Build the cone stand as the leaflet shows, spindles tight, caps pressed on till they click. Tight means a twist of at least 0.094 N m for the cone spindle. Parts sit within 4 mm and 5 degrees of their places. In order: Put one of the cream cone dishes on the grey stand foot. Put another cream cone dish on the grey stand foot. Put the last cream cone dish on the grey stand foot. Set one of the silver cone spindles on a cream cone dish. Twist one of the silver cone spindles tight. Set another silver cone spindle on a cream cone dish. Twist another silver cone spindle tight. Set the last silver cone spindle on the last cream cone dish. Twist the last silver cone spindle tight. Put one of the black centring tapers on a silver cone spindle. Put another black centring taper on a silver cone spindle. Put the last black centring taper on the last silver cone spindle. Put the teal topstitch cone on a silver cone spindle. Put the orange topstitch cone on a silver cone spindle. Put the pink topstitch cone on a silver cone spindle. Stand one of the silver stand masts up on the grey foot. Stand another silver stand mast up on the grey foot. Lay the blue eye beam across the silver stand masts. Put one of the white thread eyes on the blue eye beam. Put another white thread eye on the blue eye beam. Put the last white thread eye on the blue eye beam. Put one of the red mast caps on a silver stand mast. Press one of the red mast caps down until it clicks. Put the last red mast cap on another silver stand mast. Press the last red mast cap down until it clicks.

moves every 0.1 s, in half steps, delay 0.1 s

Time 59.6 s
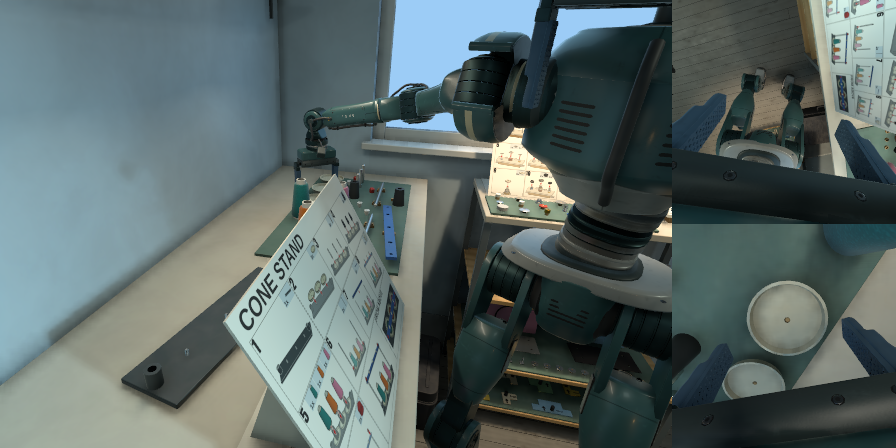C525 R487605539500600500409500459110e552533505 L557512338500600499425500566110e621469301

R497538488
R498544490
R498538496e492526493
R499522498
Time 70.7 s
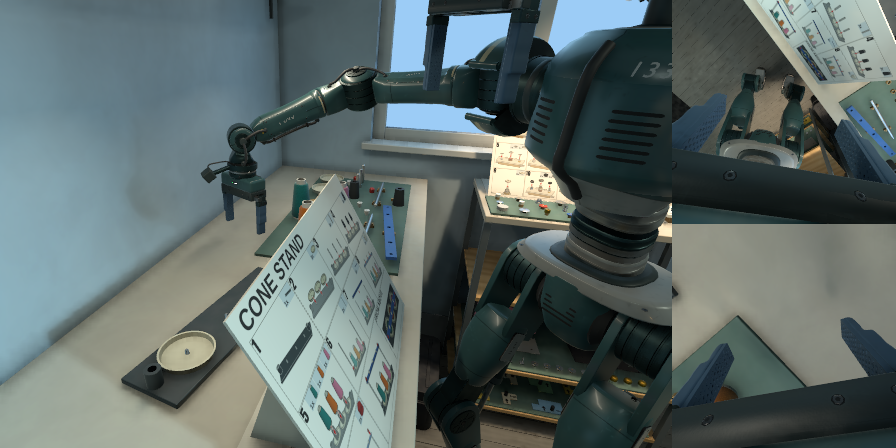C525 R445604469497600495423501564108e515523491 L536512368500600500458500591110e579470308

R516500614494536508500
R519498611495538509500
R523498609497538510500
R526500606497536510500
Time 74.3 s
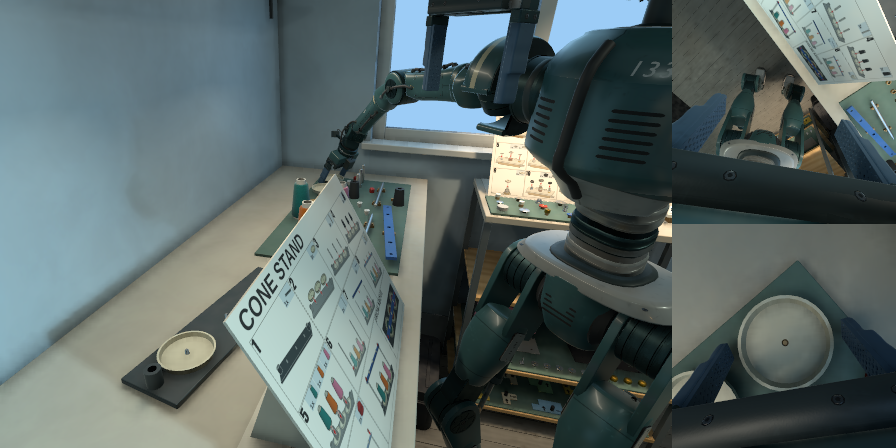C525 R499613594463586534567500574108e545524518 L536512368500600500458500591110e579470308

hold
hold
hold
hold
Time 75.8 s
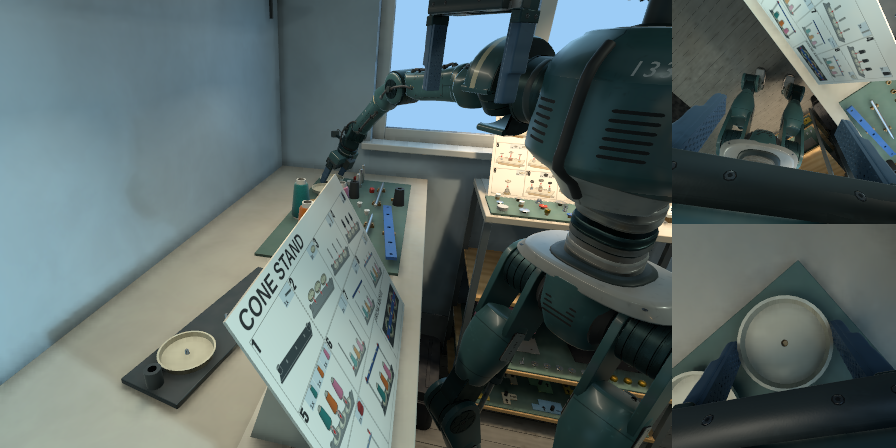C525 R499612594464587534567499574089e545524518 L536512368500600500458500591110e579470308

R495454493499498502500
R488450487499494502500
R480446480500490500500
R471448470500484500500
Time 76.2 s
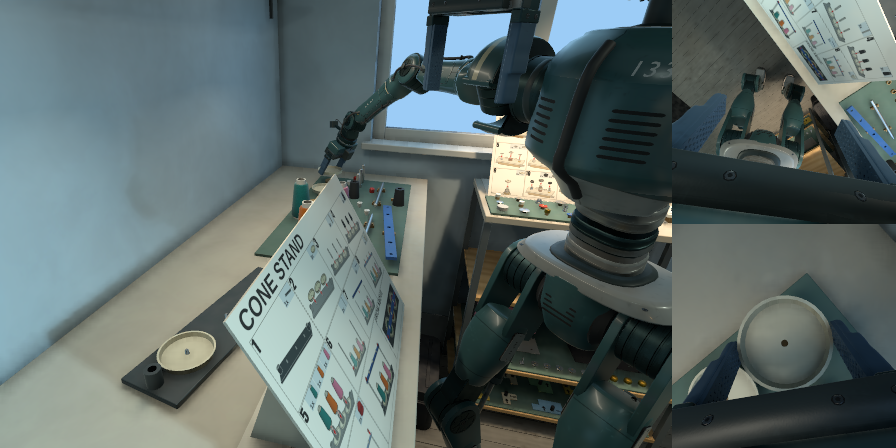C525 R497603591462587532565501576089e554516522 L536512368500600500458500591110e579470308

R450456447500476500500
R433470427500468500500
R426486417500466500500
R426496414500464500500
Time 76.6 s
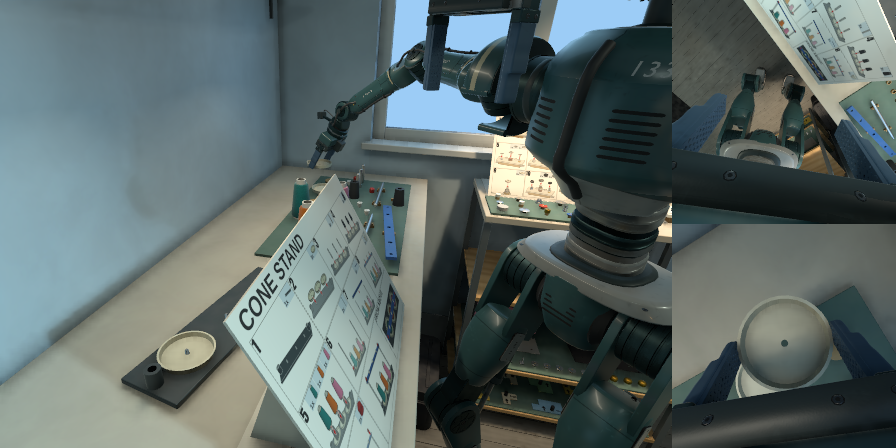C525 R486594579457587525550500587089e558509523 L536512368500600500458500591110e579470308

R427500412499464502500
R432498411499464502500
R437498404499464502500
R443498400500462500500
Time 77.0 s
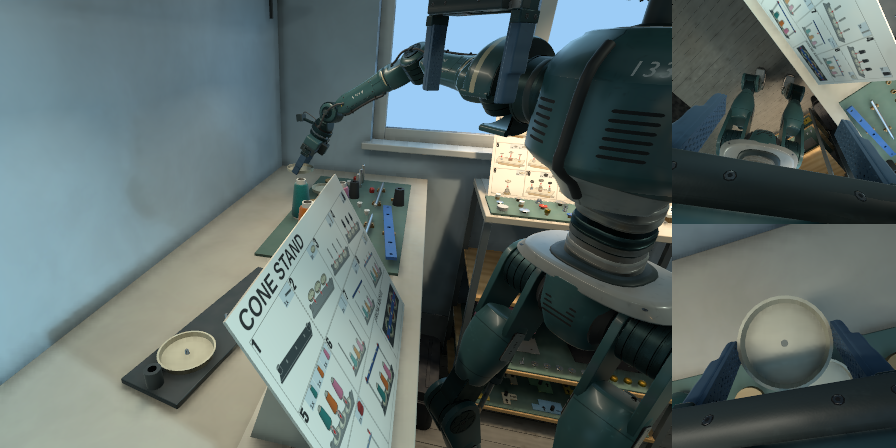C525 R470594560451586513525500597089e555509522 L536512368500600499458500591110e579470308

R449498399500462500500
R453498397498462499500
R457498396497464500500
R461498394499464502500
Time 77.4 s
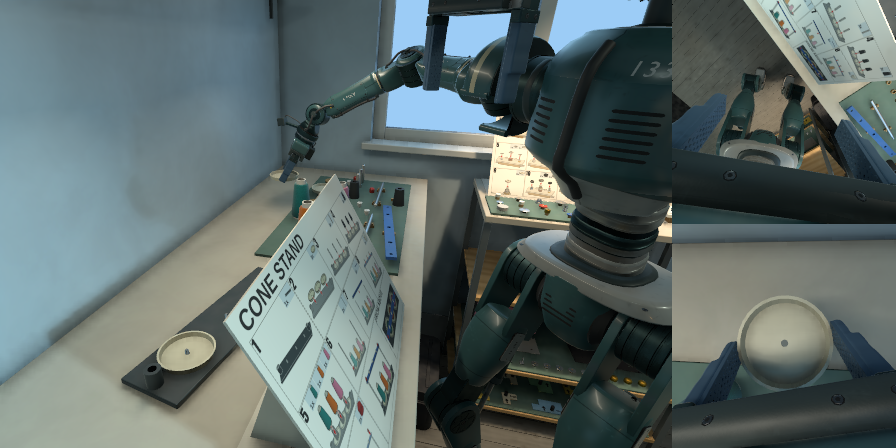C525 R460593538450587499497500600089e552511521 L536512368500600500458500591110e579470308

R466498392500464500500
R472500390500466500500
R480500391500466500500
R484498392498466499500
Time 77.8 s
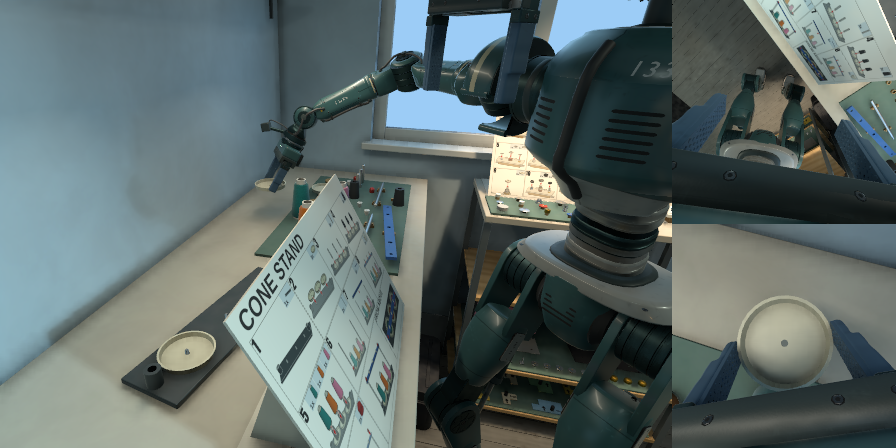C525 R453593515452587486471500596089e548514520 L536512368500600500458500591110e579470308

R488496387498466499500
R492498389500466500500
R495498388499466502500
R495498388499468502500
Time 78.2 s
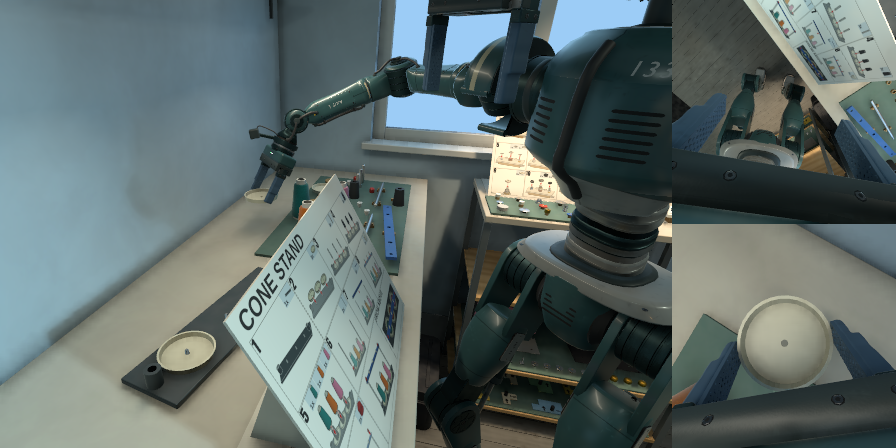C525 R451593491457587474448500585088e544518518 L536512368500600500458500591110e579470308

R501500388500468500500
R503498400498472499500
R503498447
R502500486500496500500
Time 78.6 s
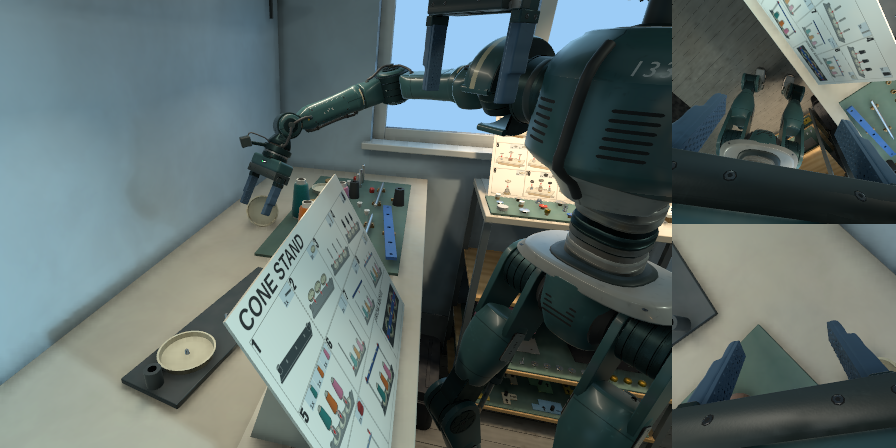C525 R451592469464587465431500572083e538522514 L536512368500600500458500591110e579470308

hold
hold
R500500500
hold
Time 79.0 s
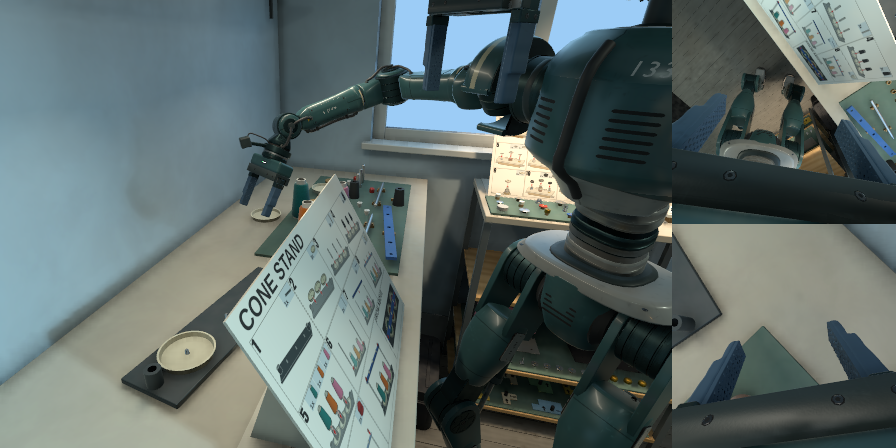C525 R451592469464587465431500572083e538523514 L536512368500600500458500591110e579470308

R500500500500500500525
R500504516503504497500
R499512536505510494500
R496520560508520491500
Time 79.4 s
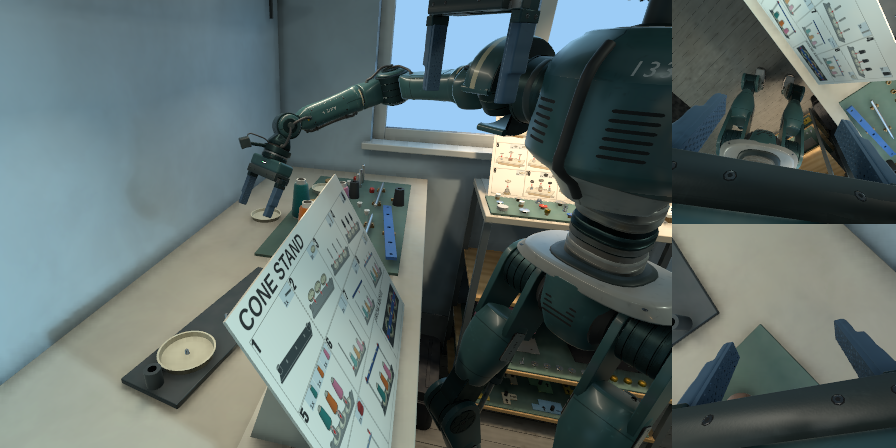C525 R451592470464587466431500573096e538523514 L536512368500600500458500591110e579470308

R497526578510526488500
R497530590511528483500
R499532594511530483500
R499532594510530482500
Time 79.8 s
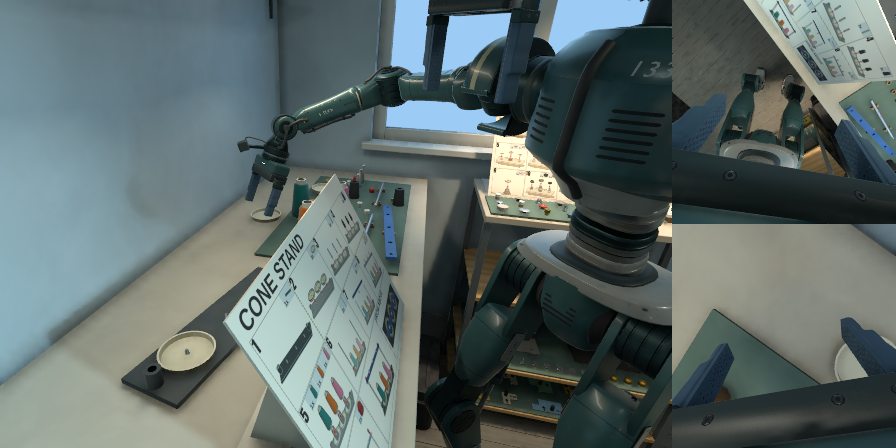C525 R450598488469593480447501585108e537523513 L536512368500600500458500591110e579470308

R499530594510530482500
R499528591510530482500
R499526585510528482500
R499528562506520487500
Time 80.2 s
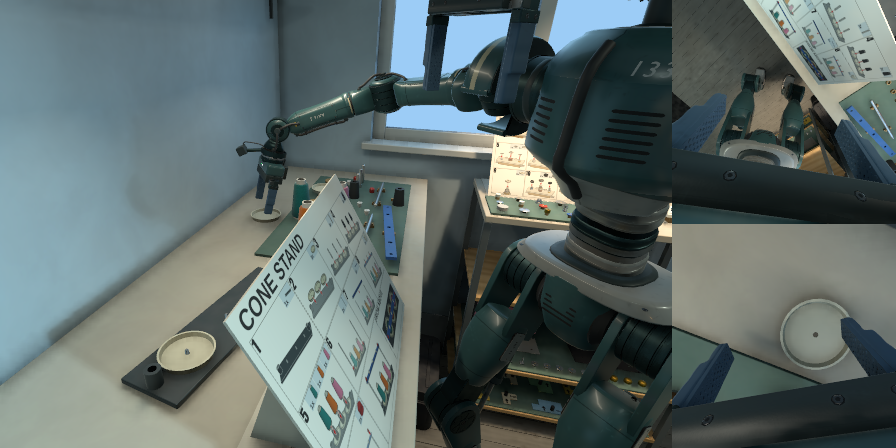C525 R450605508478597492467500594108e534527510 L536512368499600500458500591110e579470308

R502530535502512491500
R501524517
hold
hold
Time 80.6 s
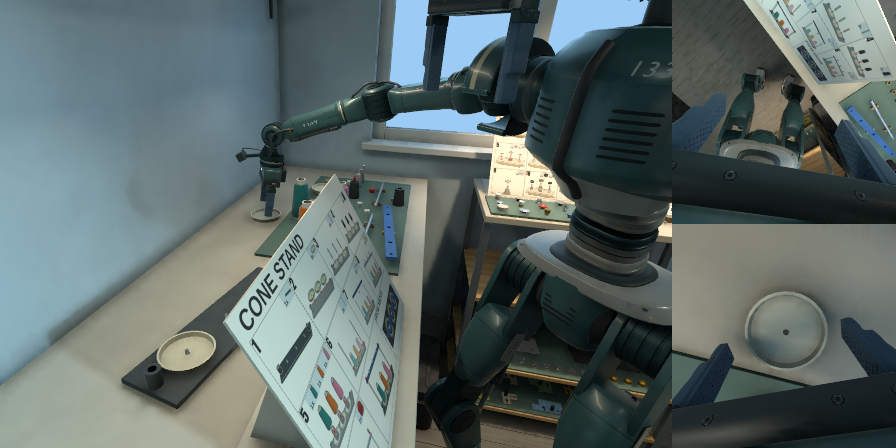C525 R450610515484598495475501597108e529532505 L536512368500600500458500591110e579470308

R498514499
R497526500
R498530499
R500524500
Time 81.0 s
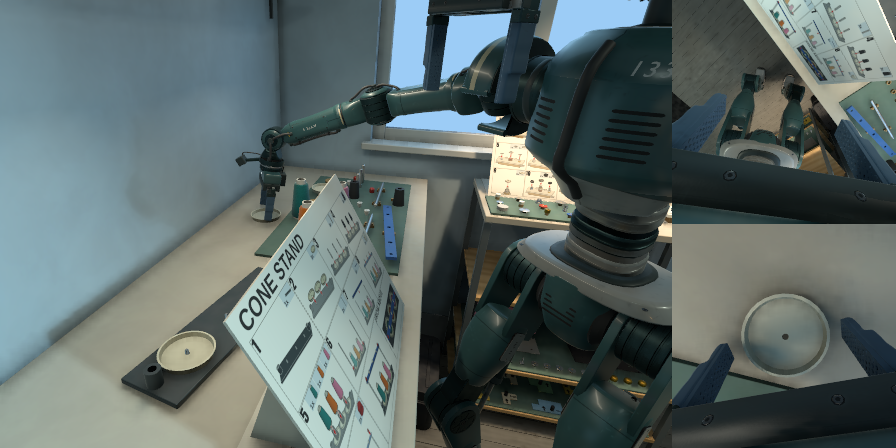C525 R450613515483598495474501597108e528534504 L536512368500600500458500591110e579470308

R500514500
hold
hold
R500500500500500500473
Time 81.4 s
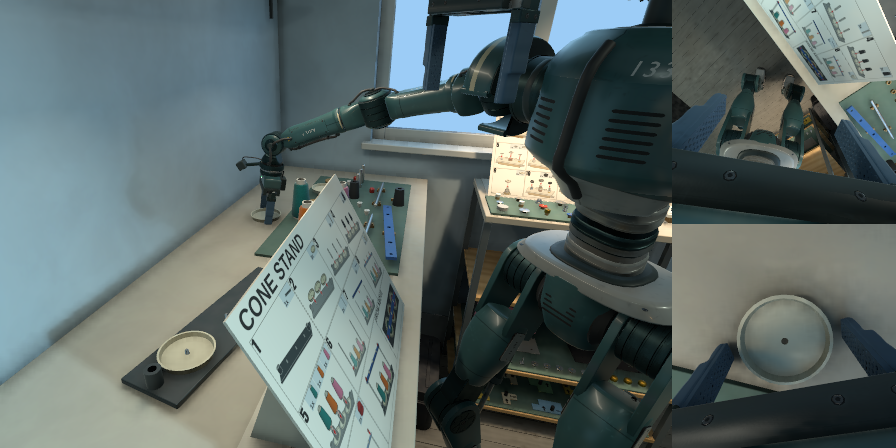C525 R450616515483598495475500597108e527536502 L536512368500600500458500591110e579470308

R500500500
hold
hold
hold
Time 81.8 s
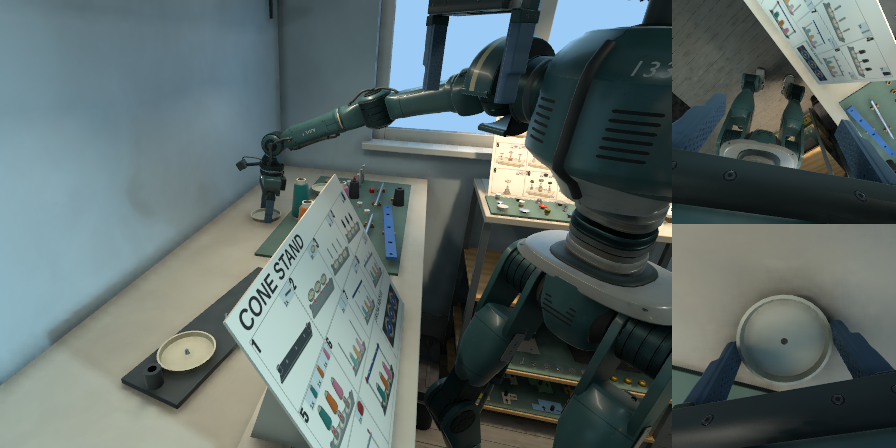C525 R450616515483598495475500597088e527536502 L536512368500600500458500591110e579470308

hold
hold
R500500500500500500504
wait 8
R502486486500498500500
R503472469500496500500
R506468440500490500500
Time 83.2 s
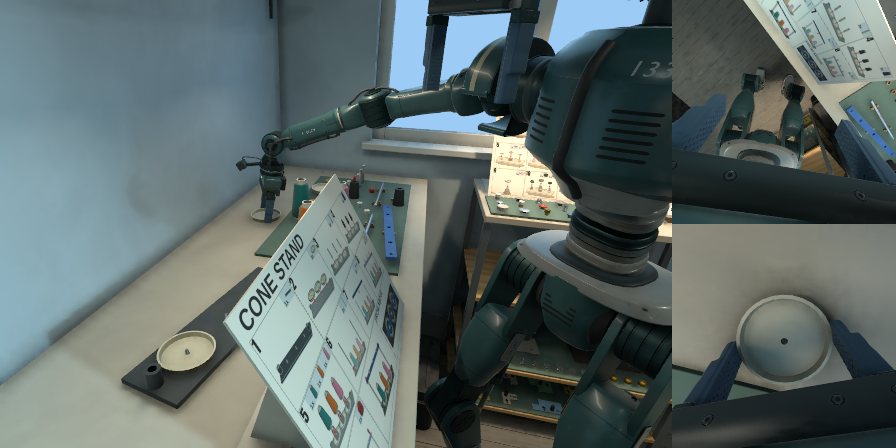C525 R450615514483598495474500597088e528535503 L536512368500600500458500591110e579470308

R511474413500486500500
R513478398500482500500
R511478394500482500500
R511478394500482500500
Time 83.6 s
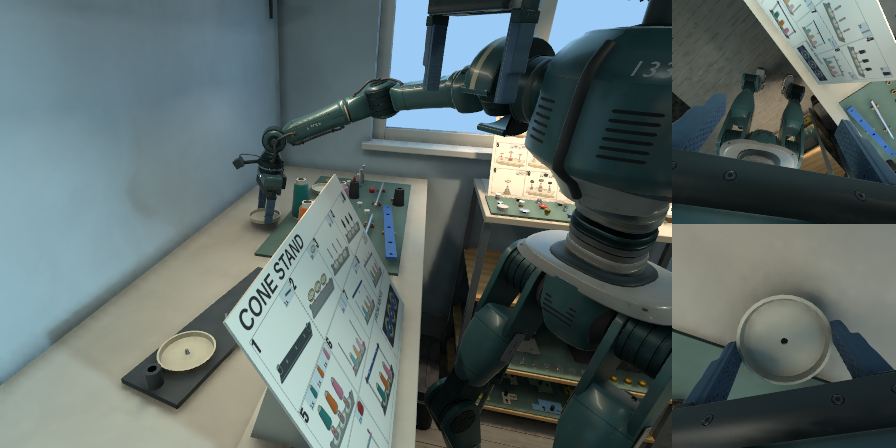C525 R452610497484598494465500594088e531530507 L536512368500600500458500591110e579470308

R511478394498482499500
R511478391497482500500
R511478391499484502500e480498483
R512478393500484500500
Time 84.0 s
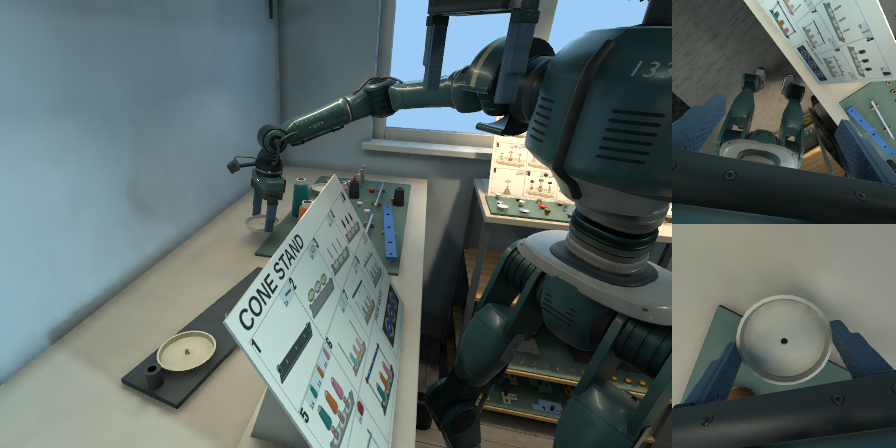C525 R455605474485598492453500588088e529530506 L536512368500600500458500591110e579470308

R512476393498482499500
R512478393498482499500
R513478395500482500500
R512480400500484500500
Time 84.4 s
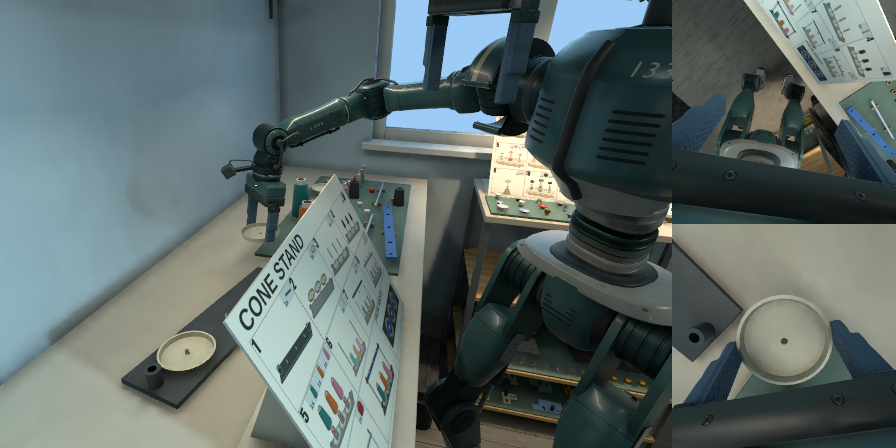C525 R457600451486598490442500581088e524531500 L536512368500600500458500591110e579470308

R511482407500484500500
R509496434500488500500
R505508460
R503510484498498499500
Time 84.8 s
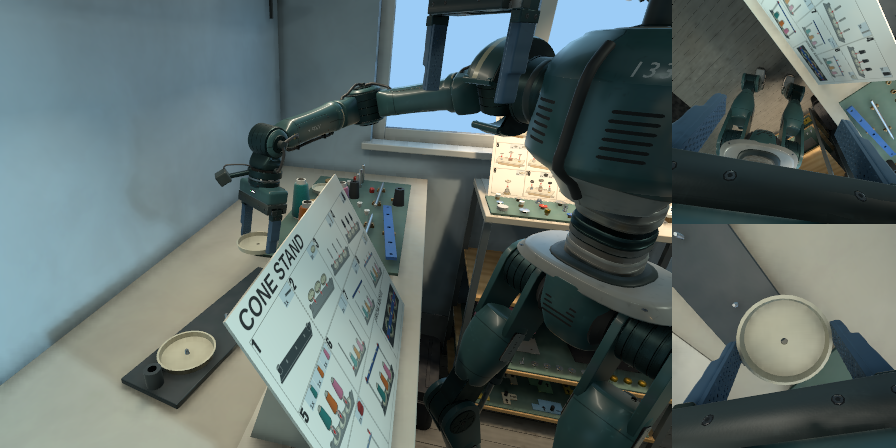C525 R460597432487599489433500574088e518533492 L536512368500600500458500591110e579470308

R501504496
hold
hold
R502508486
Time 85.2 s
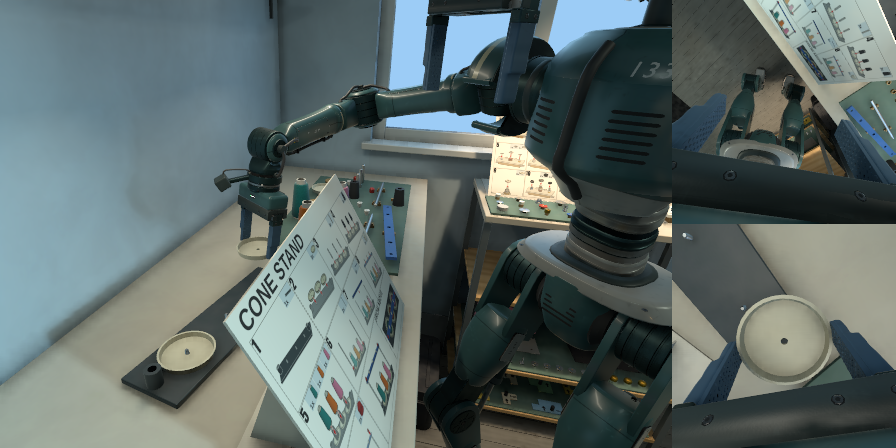C525 R460598430488599488432500574088e518534491 L536512368500600500458500591110e579470308

R503518471
R505524463
R504524461
R504524461498500499500
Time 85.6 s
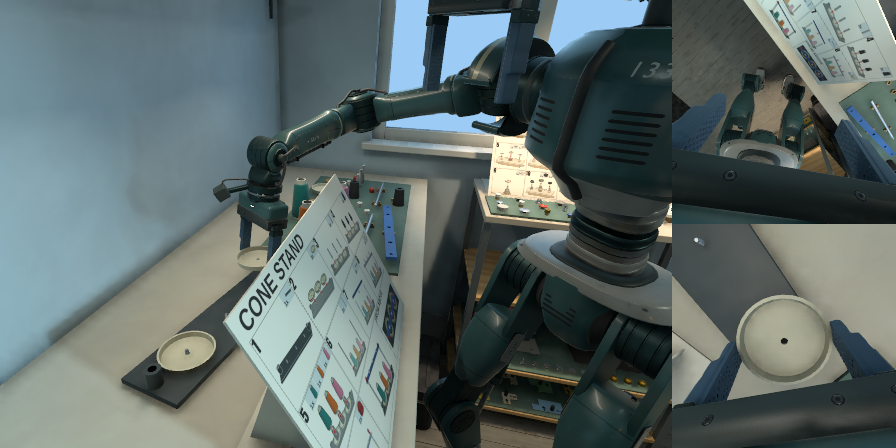C525 R461602424488599488432500574088e516536488 L536512368500600500458500591110e579470308

R504522464
R504520467
R503518471
R501516483
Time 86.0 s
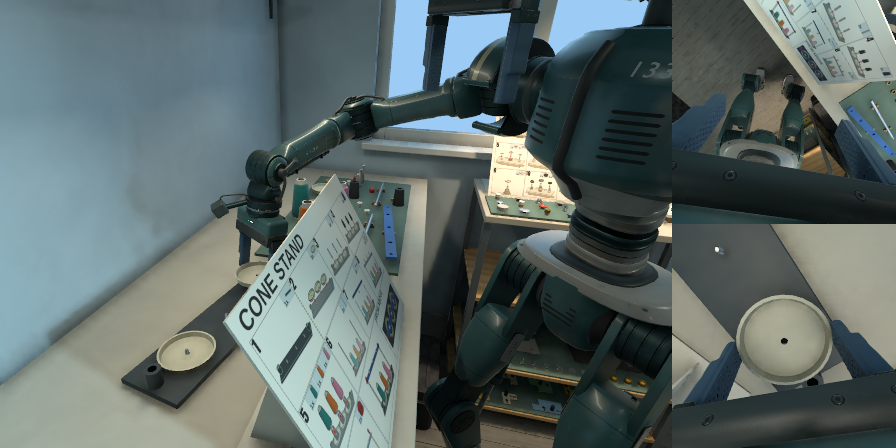C525 R462606417489599488432501574088e514539482 L536512368500600500458500591110e579470308

R500514494
R500514500
R502514501
R502514501501500498500
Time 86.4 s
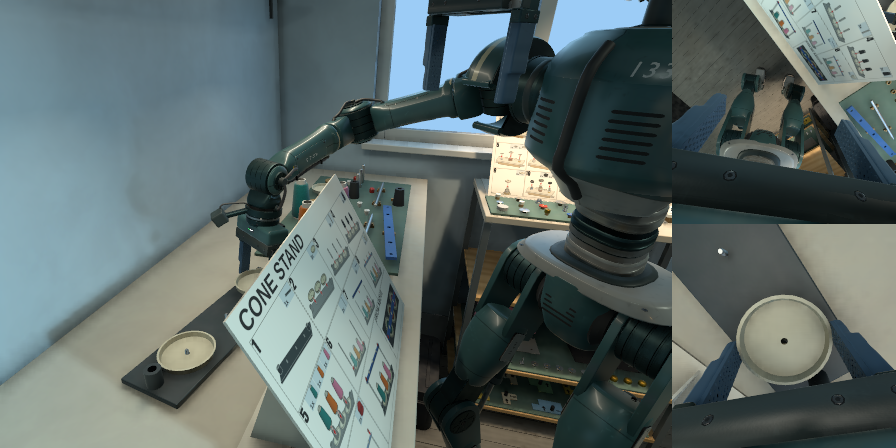C525 R462610415488599487432501574088e514541480 L536512368500600500458500591110e579470308

R500514500
R501516498
R501514498
R501508498
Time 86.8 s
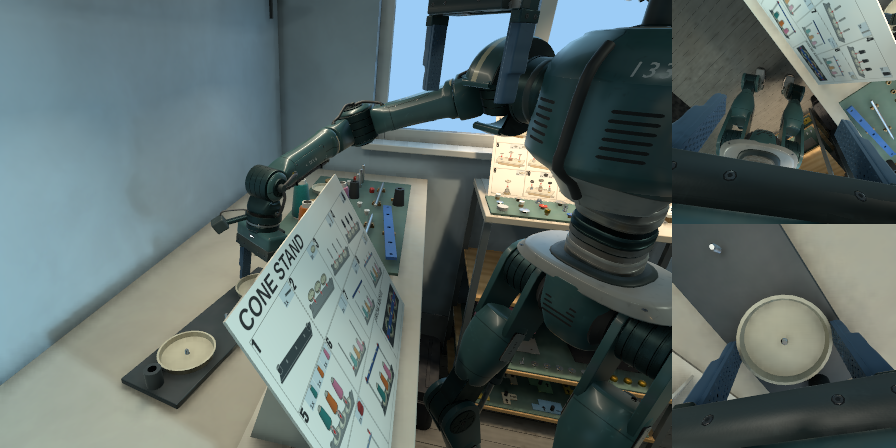C525 R462613416489599488432501574088e514542479 L536512368500600500458500591110e579470308

hold
hold
R501502498498500499511
hold
hold
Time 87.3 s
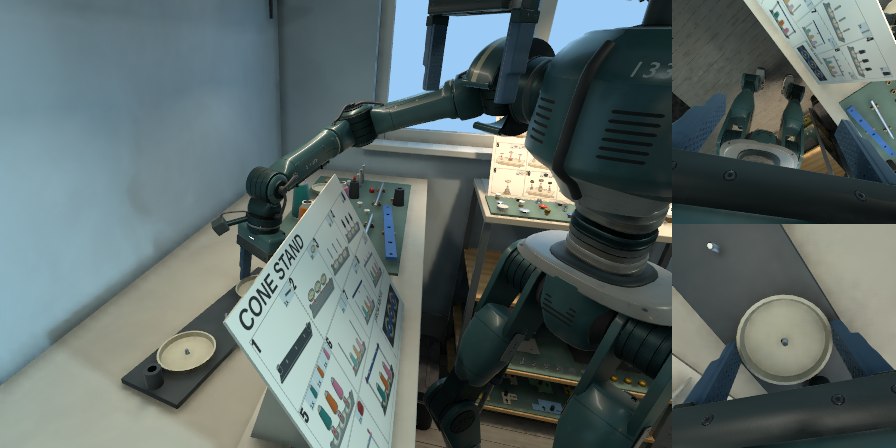C525 R462614415489599488432501574092e514542479 L536512368500600500458500591110e579470308

hold
hold
hold
R499476502
R499450502
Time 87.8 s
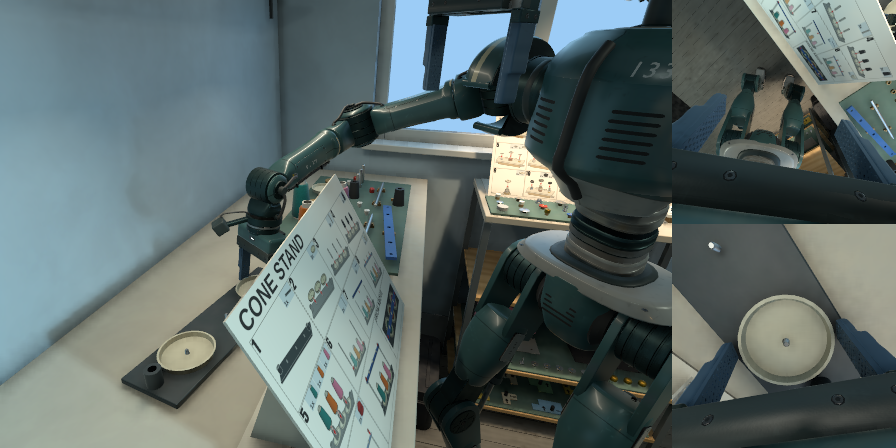C525 R462613415489599488432502574099e514542479 L536512368500600500458500591110e579470308

R498422499
R500406503
R501396511500502500500
R504400527500504500509
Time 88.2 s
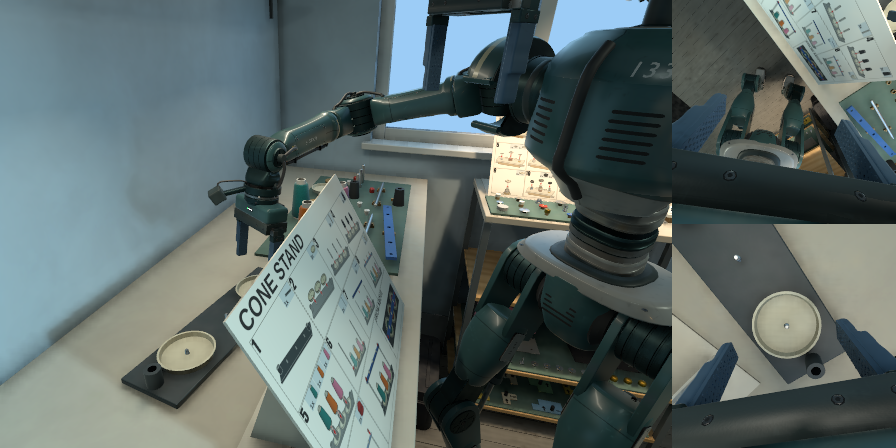C525 R462596416489599487432502574099e513537481 L536512368500600500458500591110e579470308

R510420553500506500500
R515442581500510500500
R519470598501512498500
R521492605501512498500
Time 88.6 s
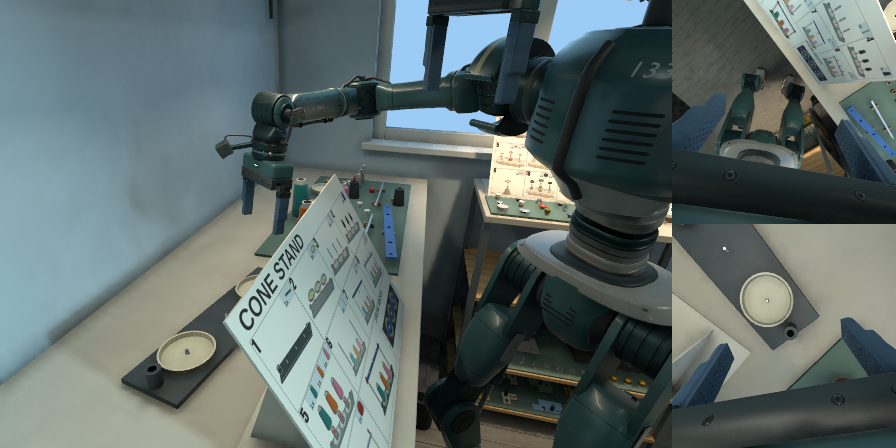C525 R464580429488599488437501577108e517529492 L536512368500600500458500591110e579470308

R522502607500512500500
R522502607500512500500
R523502609501512498500
R523504609501512498500
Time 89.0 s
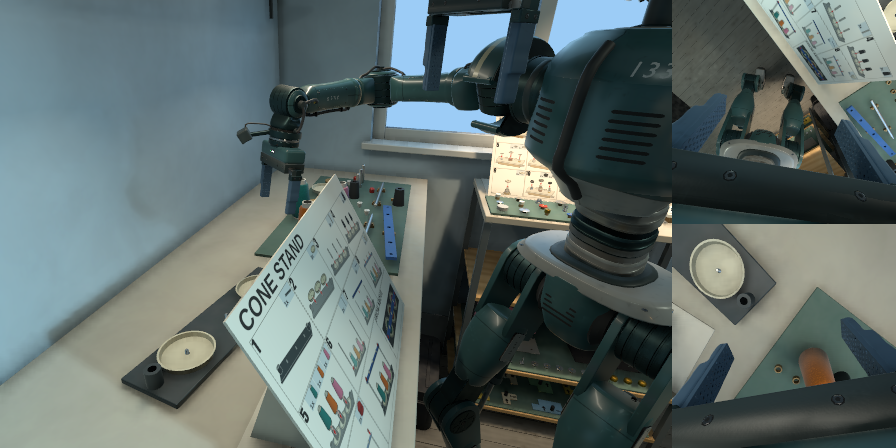C525 R469580452487599489444501583108e529524507 L536512368500600500458500591110e579470308

R523504606500512500500
R523502606500512500500
R523502606502512501500
R523504609503514500500
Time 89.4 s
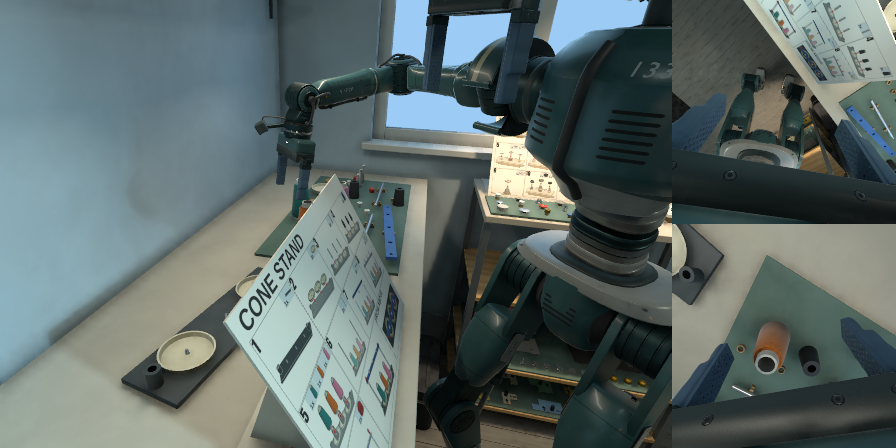C525 R474581475486599491452501588108e543517517 L536512368500600500458500591110e579470308

R522502607501514498500
R522502607500512500500e554474520
R523502609500512500500e550482516
R523502606500512500500
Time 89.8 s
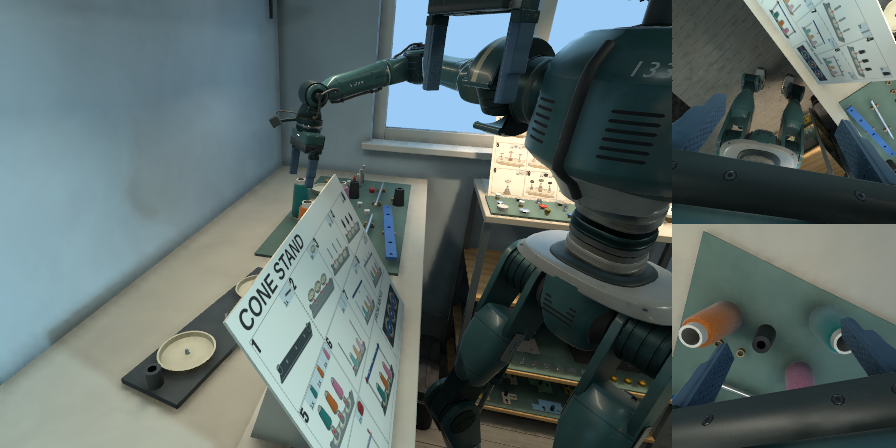C525 R478581495485599493460501591108e555510523 L536512368500600500458500591110e579470308

R524504607501512498500
R523502606501512498500
R522502607502514501500
R523502606502514501500
